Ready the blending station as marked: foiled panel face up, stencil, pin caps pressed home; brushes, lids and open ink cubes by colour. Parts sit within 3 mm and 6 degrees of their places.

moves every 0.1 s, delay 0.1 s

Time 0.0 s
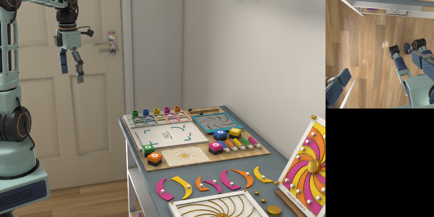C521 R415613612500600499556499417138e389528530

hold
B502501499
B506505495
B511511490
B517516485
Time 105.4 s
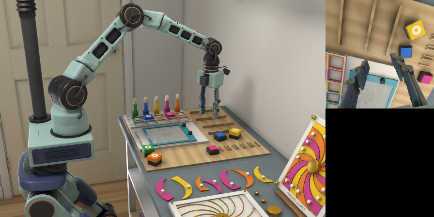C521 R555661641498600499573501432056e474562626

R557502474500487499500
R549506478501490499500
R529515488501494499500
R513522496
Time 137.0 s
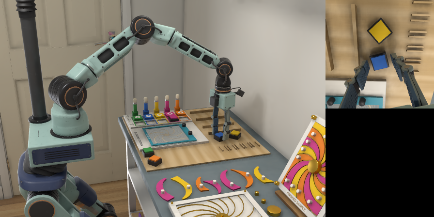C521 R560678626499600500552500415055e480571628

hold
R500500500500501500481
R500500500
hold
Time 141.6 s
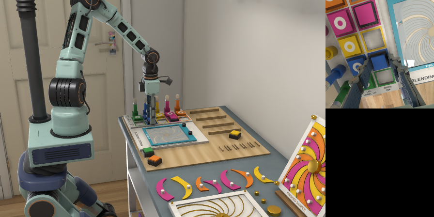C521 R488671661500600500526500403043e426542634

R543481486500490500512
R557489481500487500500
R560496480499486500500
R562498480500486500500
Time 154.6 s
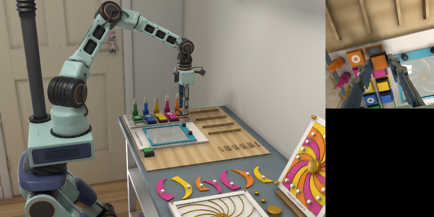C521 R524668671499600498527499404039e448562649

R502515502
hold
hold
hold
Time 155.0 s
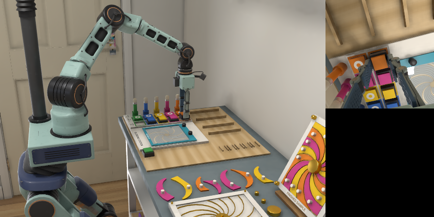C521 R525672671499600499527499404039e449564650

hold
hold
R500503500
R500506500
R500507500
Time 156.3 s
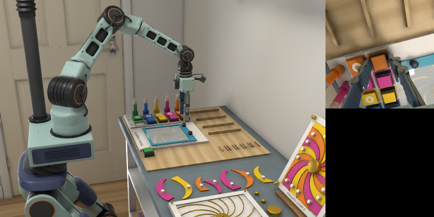C521 R525675671500600499527499404043e449565650

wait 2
R499487500500501500500
R497474495500503500500
R488473475500514500500
R478482453500526500512e476473485
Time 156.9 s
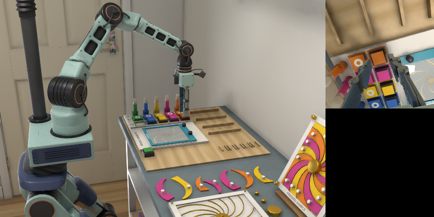C521 R524668669500600499522499402043e447561649

R471489442500532500500e473473483
R469495439500534501500e476476482
R469498437500535501500e479478481
R470499437499535501500
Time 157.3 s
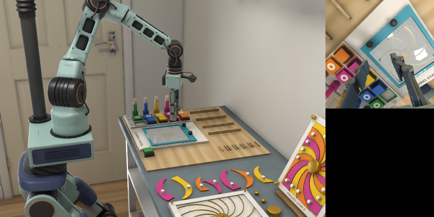C521 R509663641500600501468501405055e434547638

R470499438499535501500
R470498438499535501500
R470498437498535501500e484489486
R470499439498534501500e487493491
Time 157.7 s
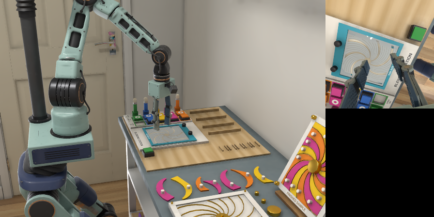C521 R495663614500600501424500435055e427539629

R473502444499532500500e493495494
R478507453499526500500e502498497
R486517470498517501500
R494522487498507501500
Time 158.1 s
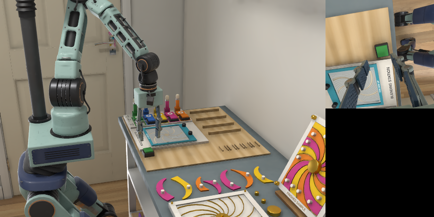C521 R485666595500600501405500468055e428538626

R499516495
R500505498499501500500
hold
hold
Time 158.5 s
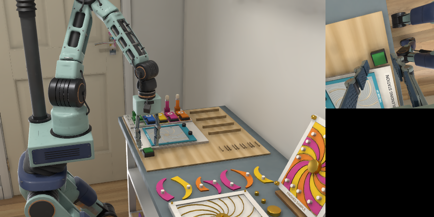C521 R485670594499600500405499470055e431539627

R501506500500499500500
R501513500
R500514500
R500511500
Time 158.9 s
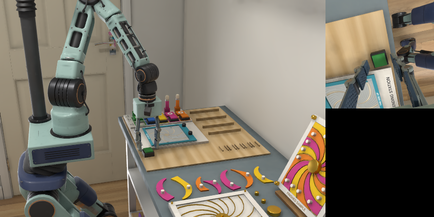C521 R485674594499600500405499469055e436540627

R500508501
R500506500
R500504500
hold
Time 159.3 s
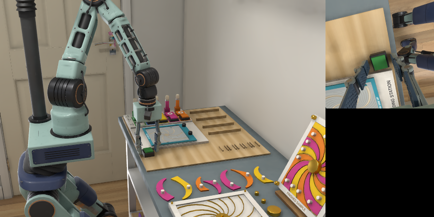C521 R485677594499600500405499469055e438541628

hold
R500500500500500500481
hold
hold
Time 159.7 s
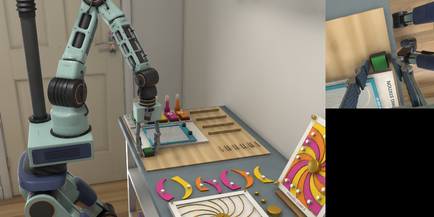C521 R485677594499600500405499469044e439541628

hold
hold
hold
R500486502500499500500
R499474508500495500500
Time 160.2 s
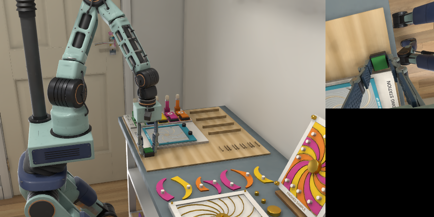C521 R485675594499600500405499469039e436540627

R494476527500482500500
R492483547500468500500e461492495
R490490556500462500500
R490495557500461500500
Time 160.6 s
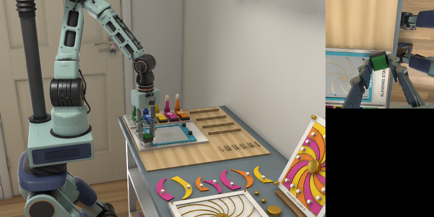C521 R482667611500600499425499434039e420536625

R490496558501460500500
R490496558501461501500
R490496558501461501500e493501502
R490497557501462500500e495503506
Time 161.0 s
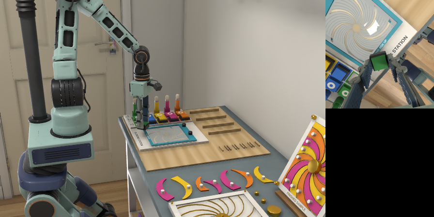C521 R478665637500600498477498403039e414536625

R490499554501463500500e498504509
R492503549501467500500e502507513
R495514532501478501500e506509516
R498521514501490501500e508510516
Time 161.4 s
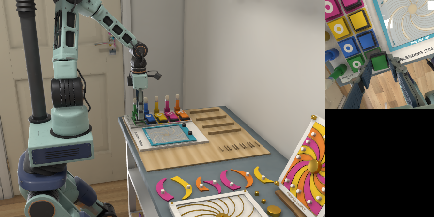C521 R475666656500600498522498402039e414538629

R500515504
hold
hold
hold
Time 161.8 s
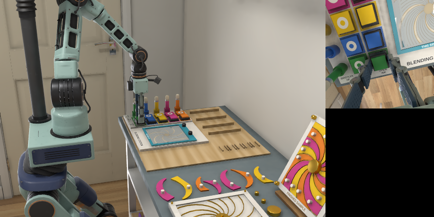C521 R475672658500600499526499404039e416541634

R500503500
R500505500
R500507500
R500506500
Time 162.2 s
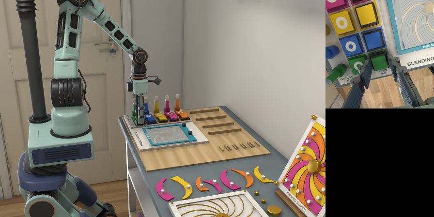C521 R475674658500600499526499403039e416542635

R500504500
R500501500501500500500
hold
hold
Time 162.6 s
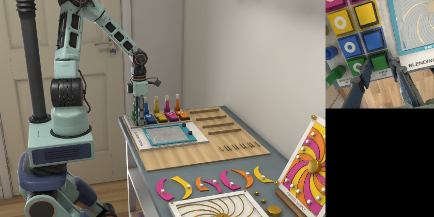C521 R475675658500600500526500403039e417542635

R500500500500500500510
R500500500500500500504
hold
hold
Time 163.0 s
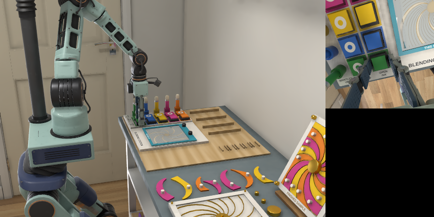C521 R475674658500600500526500403043e417542635

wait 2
R500491499
R500479500
R499464504
R500454508499500500540e486487476
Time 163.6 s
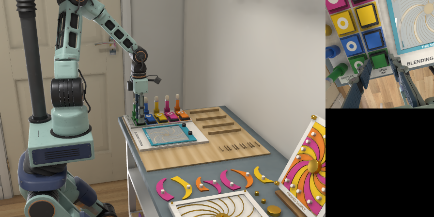C521 R475670658500600500526500403043e416540632

R500449511499500500540e487488477
R500450513499500500540e492490478
R500461511500500500540e496493484
R500474507500500500540
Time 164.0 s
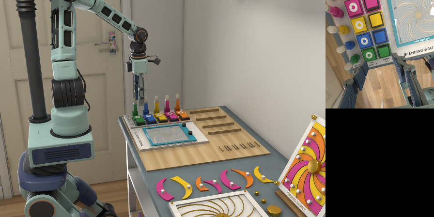C521 R475649662500600499526499403067e411534621

R500488503499500500540
R500497501500500501540
R500500501500500501528
R500500500
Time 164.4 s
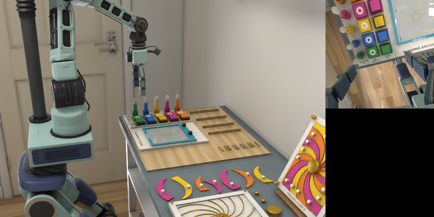C521 R475642664500600499526500403130e411533618

hold
hold
hold
hold
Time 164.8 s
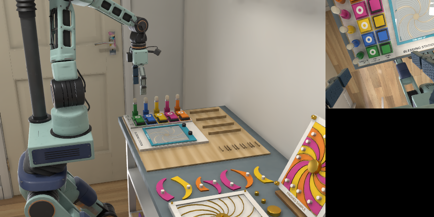C521 R475642664499600499526499403138e411533619

hold
hold
hold
hold
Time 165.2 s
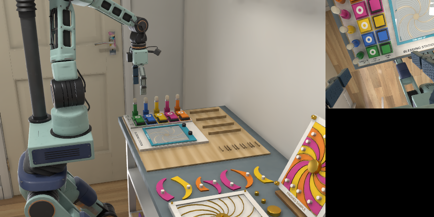C521 R475642664499600499526499403138e411533619

hold
hold
hold
hold
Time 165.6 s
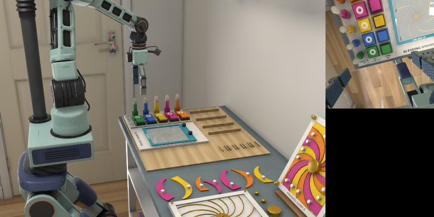C521 R475642664499600499526499403138e411533619

done
